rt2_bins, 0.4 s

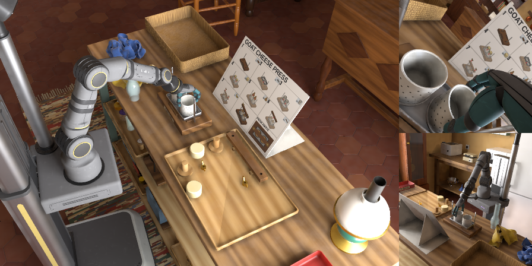R 510 180 890, 4 1 -100, 99 15 4, 60, tips 13 1 105, 17 74 106, 3 75 105. Camera 149 -1021 2084, 22 63 -74, 95 -32 1

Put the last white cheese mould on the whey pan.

0 128 128 130 128 128 128 44 128 125 128 128 133 128 128 132 128
